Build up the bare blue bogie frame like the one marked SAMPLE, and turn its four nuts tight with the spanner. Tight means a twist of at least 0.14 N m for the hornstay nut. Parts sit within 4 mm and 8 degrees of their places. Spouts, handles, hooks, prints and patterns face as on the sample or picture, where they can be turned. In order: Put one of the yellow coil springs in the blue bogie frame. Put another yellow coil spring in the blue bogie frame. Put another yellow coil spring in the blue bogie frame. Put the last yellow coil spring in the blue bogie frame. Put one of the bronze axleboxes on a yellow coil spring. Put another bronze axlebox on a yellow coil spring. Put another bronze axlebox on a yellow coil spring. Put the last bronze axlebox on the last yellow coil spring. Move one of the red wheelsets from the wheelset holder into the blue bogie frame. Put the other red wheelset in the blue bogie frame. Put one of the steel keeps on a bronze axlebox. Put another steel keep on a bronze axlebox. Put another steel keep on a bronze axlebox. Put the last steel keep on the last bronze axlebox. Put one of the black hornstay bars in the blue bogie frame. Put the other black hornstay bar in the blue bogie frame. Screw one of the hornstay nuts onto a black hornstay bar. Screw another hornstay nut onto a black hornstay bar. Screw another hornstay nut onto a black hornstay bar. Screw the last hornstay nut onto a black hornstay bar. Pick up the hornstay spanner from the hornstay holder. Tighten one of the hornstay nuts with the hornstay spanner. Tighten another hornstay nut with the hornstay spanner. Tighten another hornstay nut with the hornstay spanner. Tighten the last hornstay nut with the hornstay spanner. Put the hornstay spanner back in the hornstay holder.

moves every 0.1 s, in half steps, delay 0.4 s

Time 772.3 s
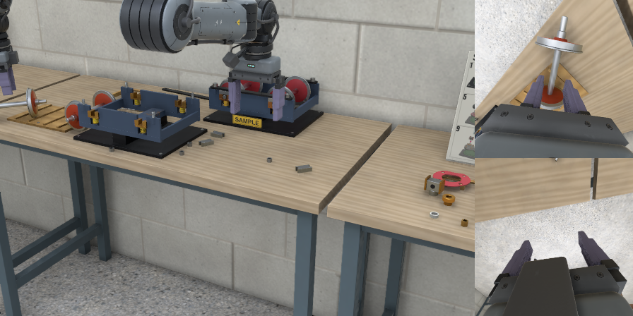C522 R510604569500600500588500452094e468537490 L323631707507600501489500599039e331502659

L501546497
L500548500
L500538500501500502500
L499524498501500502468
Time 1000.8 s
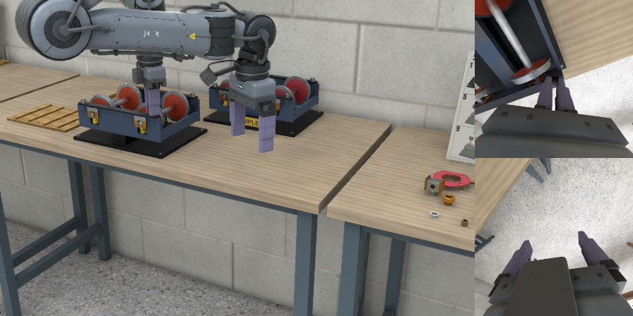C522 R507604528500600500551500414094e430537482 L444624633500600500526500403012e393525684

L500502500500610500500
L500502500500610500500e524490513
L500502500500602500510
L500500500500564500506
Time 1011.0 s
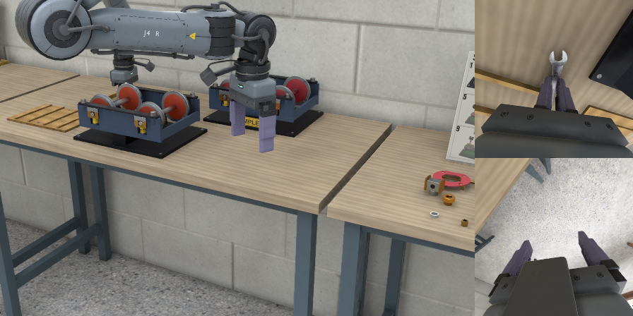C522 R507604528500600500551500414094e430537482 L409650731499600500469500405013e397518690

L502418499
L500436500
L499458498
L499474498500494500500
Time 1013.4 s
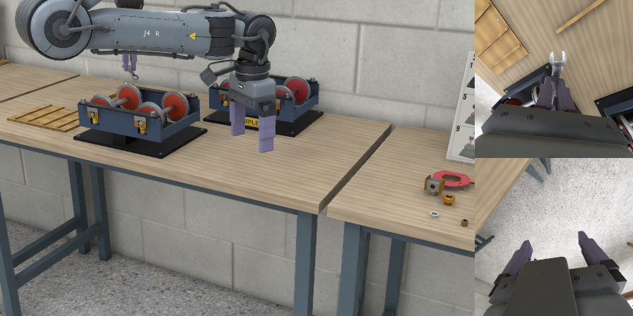C522 R507604528500600500551500414094e430537482 L418616713494600497592507538013e381488695

L517496467496484502500
L534494434496468504500
L542496422494464505500
L539496421494464505500
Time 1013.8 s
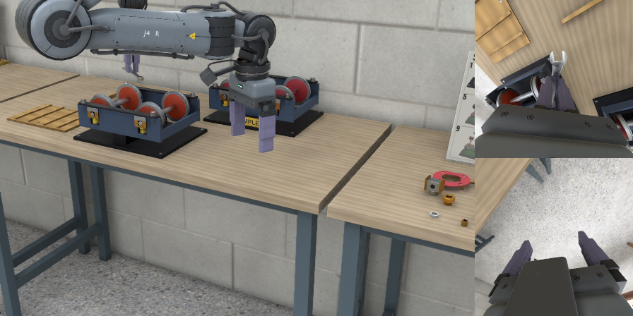C522 R507604528500600500551500414094e430537482 L419616711494600496591507540013e381488695

L540494422494464505500
L542494422493464504500
L542496422492464502500
L540496422492462502500
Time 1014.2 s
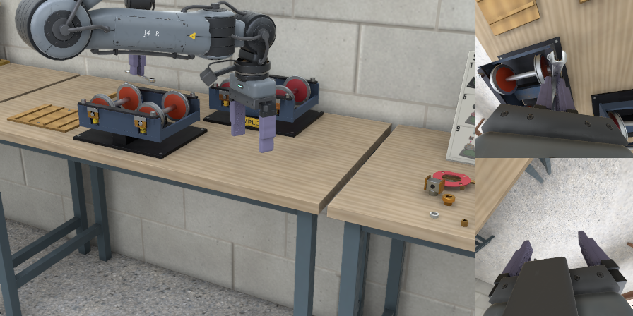C522 R507604528500600500551500414094e430537482 L426615695492599490578512562013e382491695

L542496422493462504500
L542496422493464504500e516524501
L544496422494464501500
L542496423493464499500
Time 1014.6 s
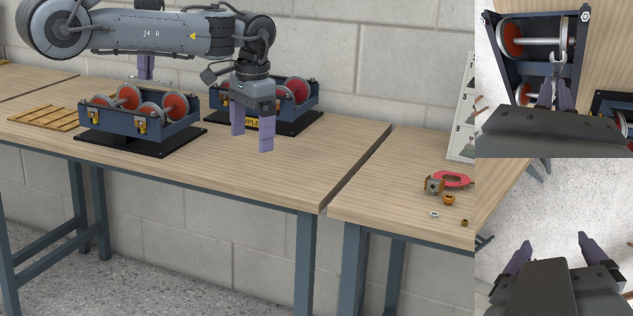C522 R507604528500600500551500414094e430537482 L435614678494598483557518580013e384496694

L542500422491464500500
L542502422491464500500
L542502423493464499500
L541506424493464499500
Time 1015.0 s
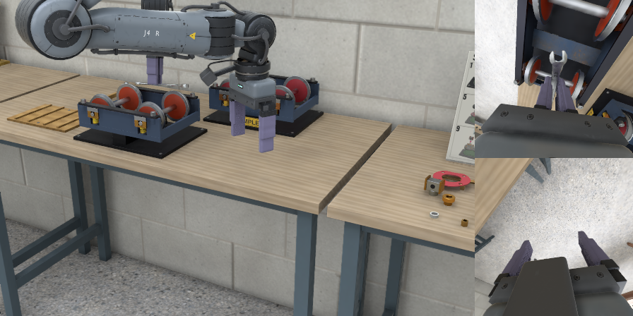C522 R507604528500600500551500414094e430537482 L444613661498597477533522592013e388502694

L536516433495466498500
L532522447495472498500
L516522470496482497500
L507518492
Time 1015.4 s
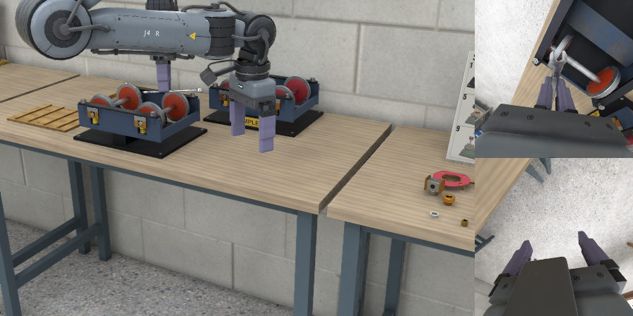C522 R507604528500600500551500414094e430537482 L453614643505596472507528596013e391511691

L499514503
L501508502
L500504500
L500504500
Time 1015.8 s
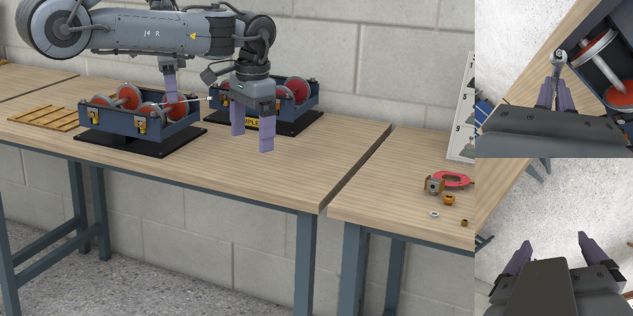C522 R507604528500600500551500414094e430537482 L458619636511595471493530595013e392517689

hold
hold
hold
L499504503501496502500
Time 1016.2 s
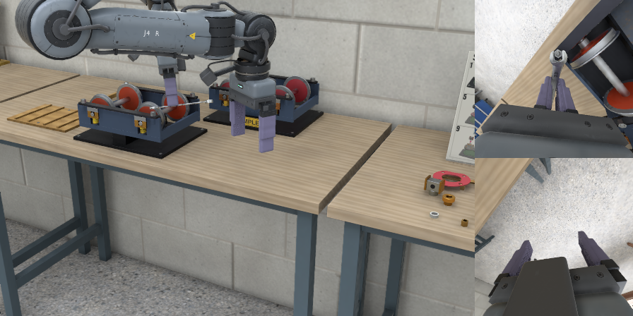C522 R507604528500600500551500414094e430537482 L458620636511595471494530595013e392518688

L498508505501492502500
L499506503
L500502500
L500502496504500503500
L501502493512500505500
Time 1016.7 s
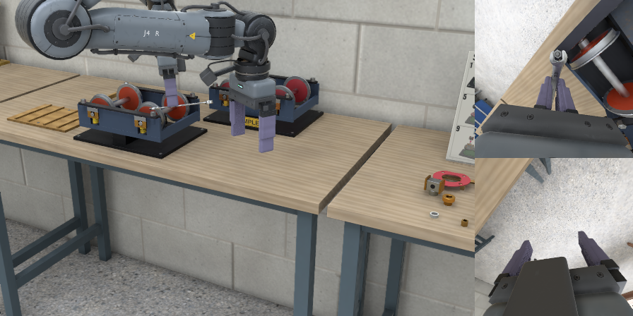C522 R507604528500600500551500414094e430537482 L457621636511595471492530595013e392518688

L502504495521500510500
L501506497529498514500
L499506498533498517500
L499504498531500514500
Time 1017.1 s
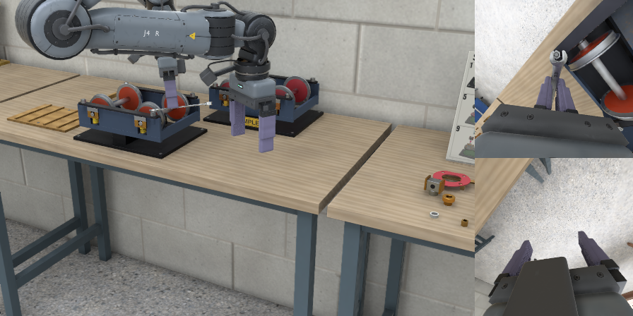C522 R507604528500600500551500414094e430537482 L457622636510596474490527596013e393520687

L501504502520500508500
hold
L498504501
L498506501
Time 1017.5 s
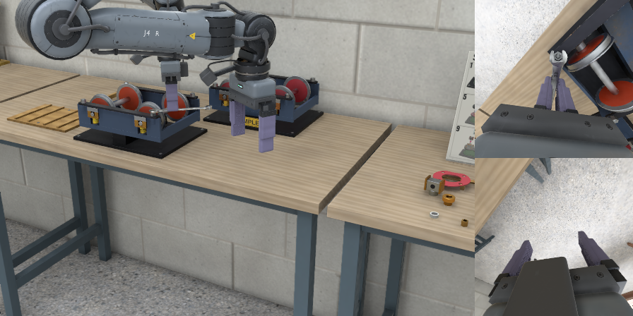C522 R507604528500600500551500414094e430537482 L457623636499600498488502599013e402530683

hold
hold
L498500501
hold
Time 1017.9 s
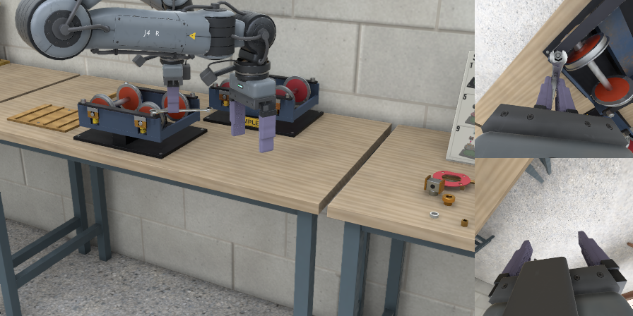C522 R507604528500600500551500414094e430537482 L457624636498600501487499599013e404532682

L500500500500502500500
L499500494500516500500
L500500487502532499500
L501500484502538499500
L499500485500538500500
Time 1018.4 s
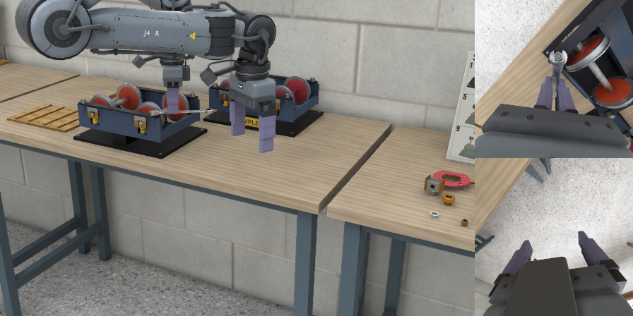C522 R507604528500600500551500414094e430537482 L457624636498600501488499599013e403532682

L498500483498538501500
L497500484500538500500
L497500484500538500500e513500505
L495500485500538500500
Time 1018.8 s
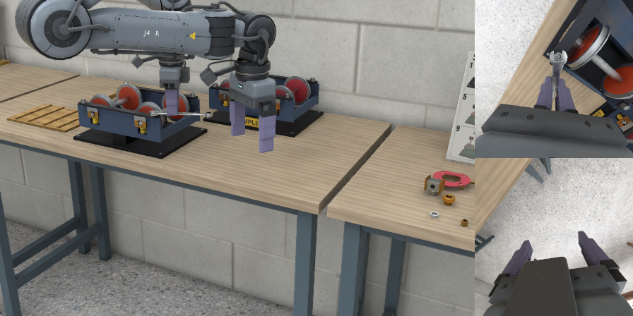C522 R507604528500600500551500414094e430537482 L457624632498600502514498599013e405533681

L492500484500540500500
L492500484500540500500
L490500485501540502500
L488500486501540502500
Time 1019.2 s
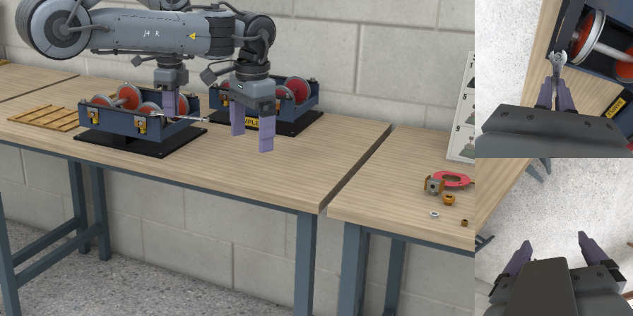C522 R507604528500600500551500414094e430537482 L457624629499600502541499591013e408533682

L488500486500540500500
L487500487500540500500
L485500487500540500500
L485500487498542501500
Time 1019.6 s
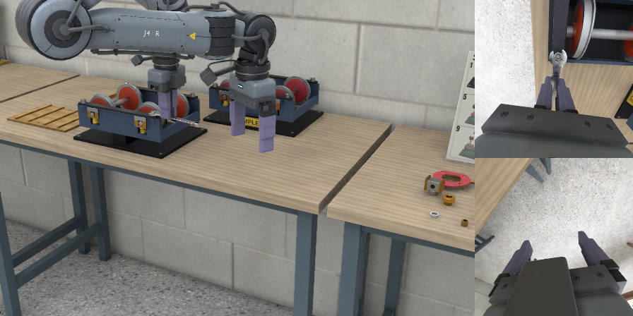C522 R507604528500600500551500414094e430537482 L455624625500600503565498576013e409533681

L483500488499544503500
L481502489499542503500
L480502492499542503500
L480502492499540503500e507490510
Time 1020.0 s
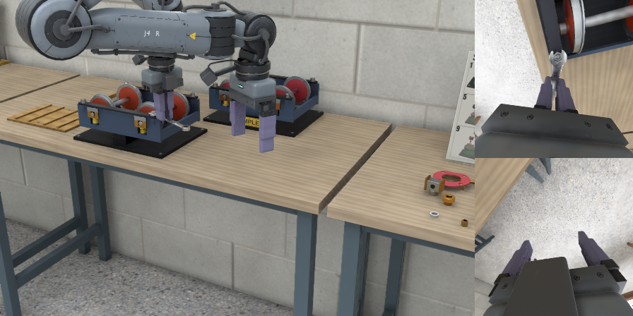C522 R507604528500600500551500414094e430537482 L452624623501600503584498555013e409533682

L486500494501528502500
hold
L493500499499508503500
hold
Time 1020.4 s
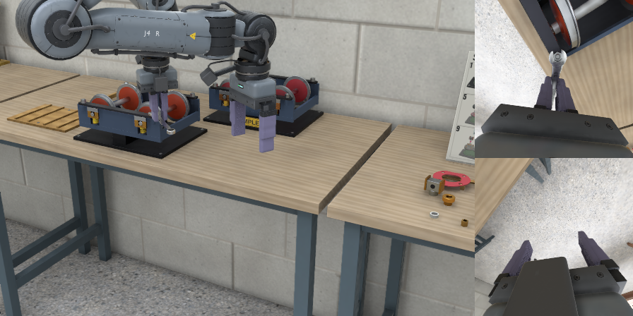C522 R507604528500600500551500414094e430537482 L449624621501600503595498530013e409531684

hold
L498500501500498500500
L503500501500490500500
L503490501499490503500
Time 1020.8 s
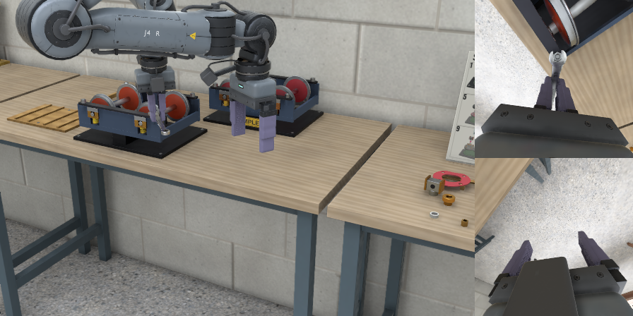C522 R507604528500600500551500414094e430537482 L449624621501600503596498527013e410531684

L501478502
L501476502500498500500
L501482502502492499500
L502490499499458498500
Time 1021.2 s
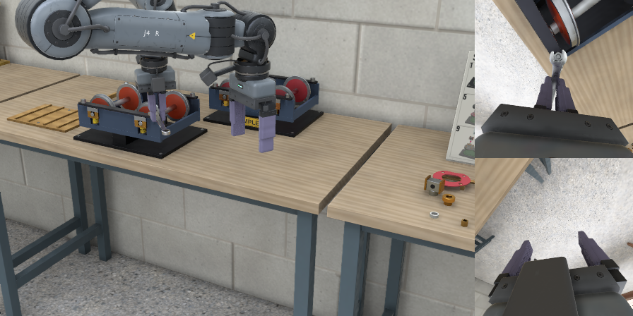C522 R507604528500600500551500414094e430537482 L449624621500600502595499531013e410531683

L499496498499420498500
L498500501499404498500
L502500499499402498500
L500500500499402498500e482512486
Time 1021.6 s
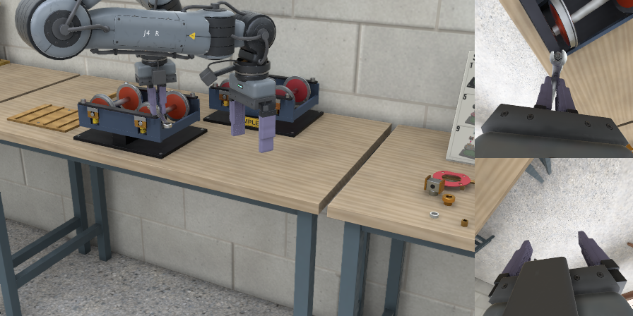C522 R507604528500600500551500414094e430537482 L449620621501600502589498545013e409531683

L500500500501402497500
L500500500501402497500
L499498503499406498500
L495492512497436499500
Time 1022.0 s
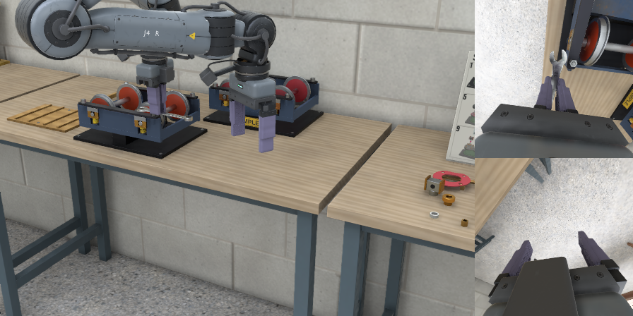C522 R507604528500600500551500414094e430537482 L449620621500600502536498593013e404534680

L488486526496466497500
L479486548496472497500
L470488566496468496500
L468490576495466494500
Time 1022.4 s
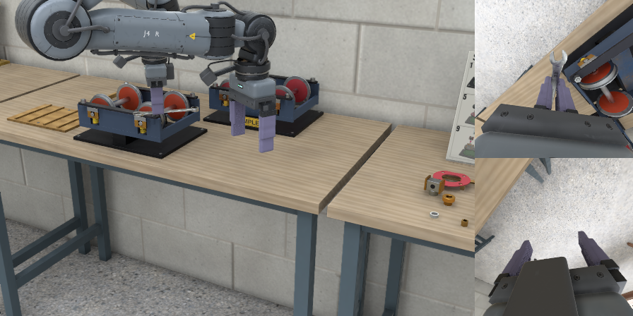C522 R507604528500600500551500414094e430537482 L449619622500600502473499596013e399535678

L467492579494466492500
L469494578494464492500
L467494579495464494500
L467494579496464493500
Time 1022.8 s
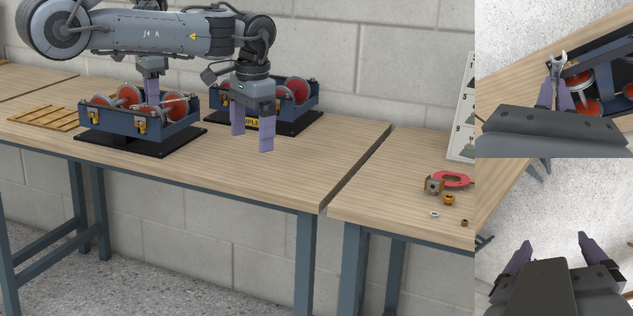C522 R507604528500600500551500414094e430537482 L443616635503600499451503587013e387519686

L467496579496464493500
L466496577496464493500
L467496579496464493500
L467496579498464492500
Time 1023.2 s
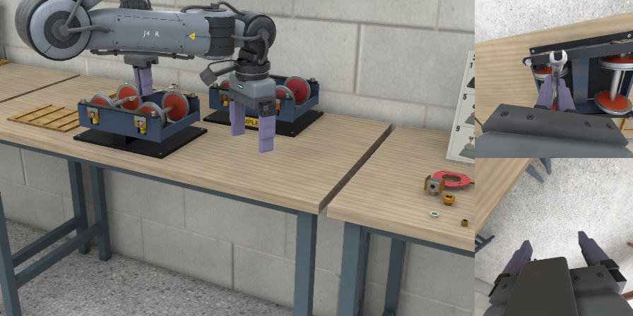C522 R507604528500600500551500414094e430537482 L436615653509600497429509570013e379499691

L467496579499464494500
L467498579499464494500
L467498579500464491500
L466498579500464491500
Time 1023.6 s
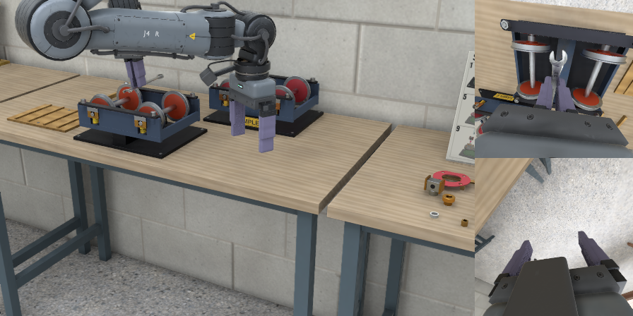C522 R507604528500600500551500414094e430537482 L429615670515599497413515548013e378484693

L466498581501464493500
L468500580501464493500
L466502581501464493500
L466502579503464492500
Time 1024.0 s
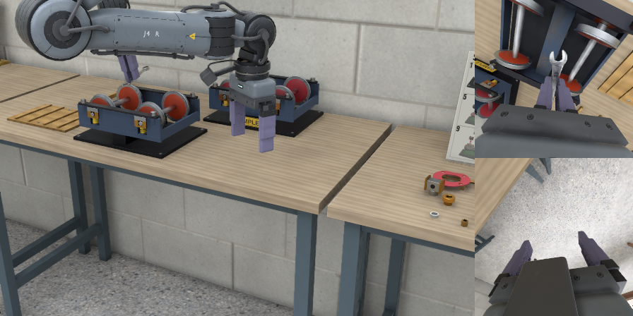C522 R507604528500600500551500414094e430537482 L422614688521598502405521522013e378476694

L466506577504464494500
L470512571504468494500
L476518559504472494500
L486520534503484496500
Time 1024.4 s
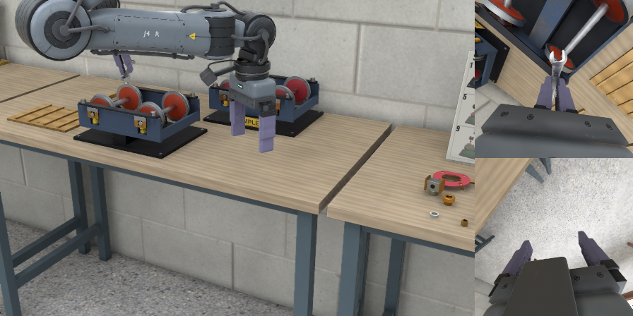C522 R507604528500600500551500414094e430537482 L415614706526596509404526495013e378474694

L495518509502494499500
L500512500
L500508500
L501504502
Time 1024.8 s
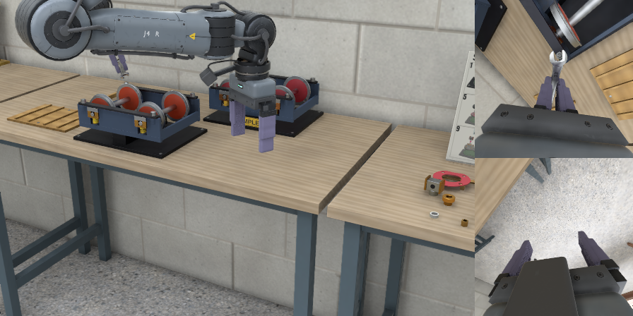C522 R507604528500600500551500414094e430537482 L410618718527595516407530477013e377478693

L500502500
L500502500
hold
hold
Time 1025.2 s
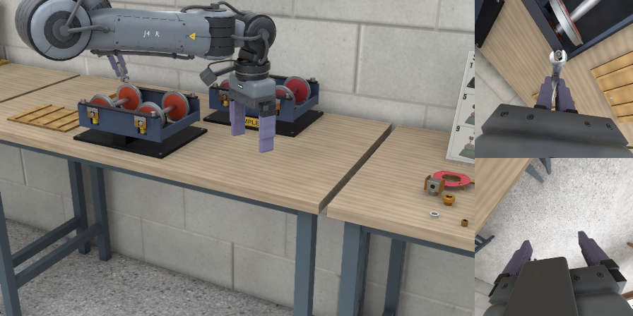C522 R507604528500600500551500414094e430537482 L410620718527595516408530477013e377480693

hold
L499504498496502502500
L499508498496502500500
L500506500497502499500
L500504500
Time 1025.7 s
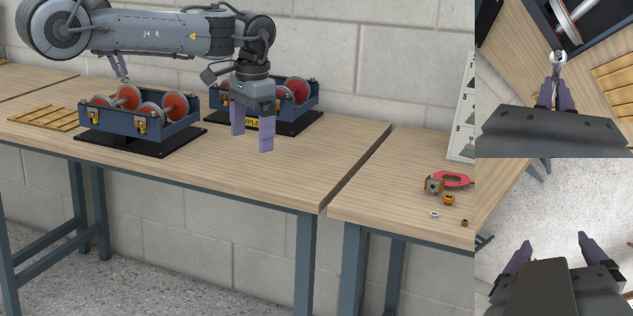C522 R507604528500600500551500414094e430537482 L410620718527595517408530477013e377481693

L503502501496500506500
L504502503493500512500
L504504504487500520500
L503504501484498526500
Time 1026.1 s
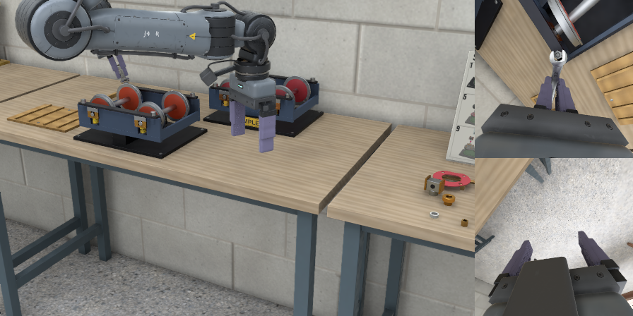C522 R507604528500600500551500414094e430537482 L410622718527595514407529477013e377482693

L503504501482498531500
L503504501483498529500
L502502499488498517500
L499502498
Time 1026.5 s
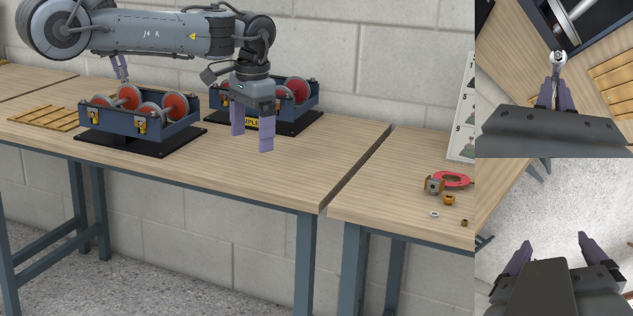C522 R507604528500600500551500414094e430537482 L410623718516599507405517476013e378484693

L500504500500500500500
L500506500
hold
hold
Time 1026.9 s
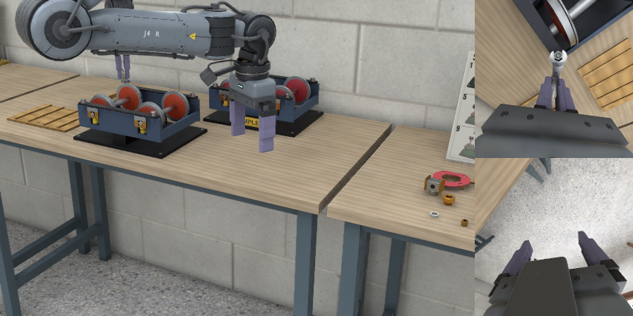C522 R507604528500600500551500414094e430537482 L411623718499600497403498474013e380491694

L500500500
hold
L500500500500502500500
L505500502500516500500
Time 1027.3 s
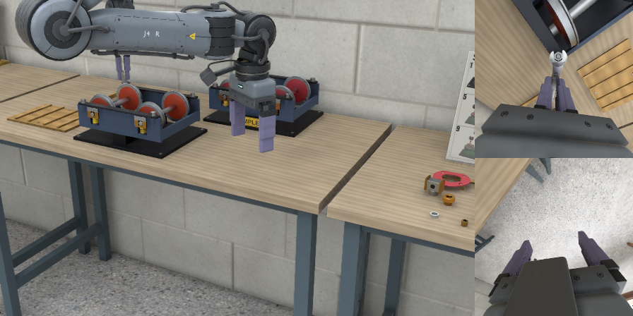C522 R507604528500600500551500414094e430537482 L411624718499600497403498474013e380491693

L513500505500532500500
L517500503500538500500
L519500502500538500500
L518500500500538500500
L518500500500538500500
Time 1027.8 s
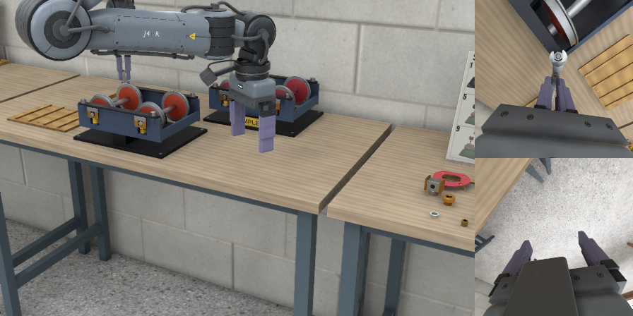C522 R507604528500600500551500414094e430537482 L412624718498600497401498486013e381492694

L519500497500538500500
L518500496500540500500
L518500496500540500500
L517500494500540500500
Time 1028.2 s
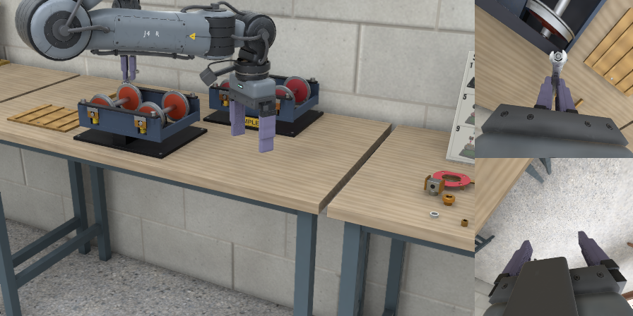C522 R507604528500600500551500414094e430537482 L416624719498600498401498515013e382494694

L518500491502540499500
L518500491500542500500
L517500489499542498500
L516500488499540498500
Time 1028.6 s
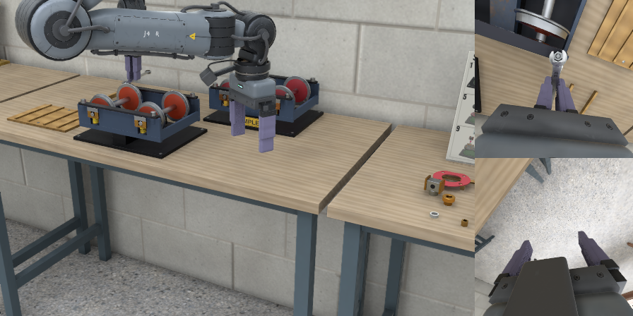C522 R507604528500600500551500414094e430537482 L419624718497600498409498542013e383496694

L511500490499526498500
L506500495499512498500
hold
L503500496
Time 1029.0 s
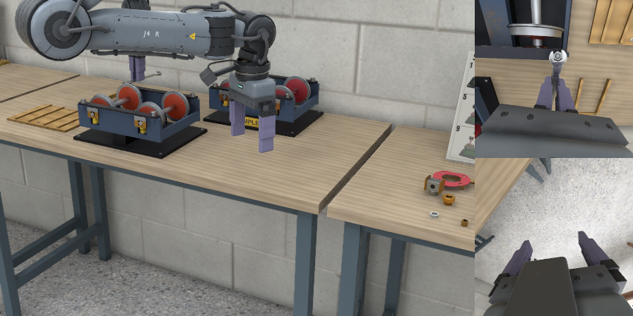C522 R507604528500600500551500414094e430537482 L423624716496600500424497565013e383497694

hold
L500500500500496500500
L496496502500488500500
L496480502499488498500
L502464499499496498500
L521458488498508496500
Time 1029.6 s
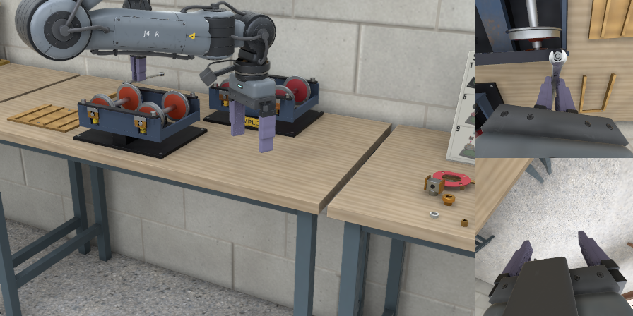C522 R507604528500600500551500414094e430537482 L423624716497600500426497568013e383497694

L544460476496518493500
L566470463494526492500
L582480453493530490500
L588488448492532488500e521520505
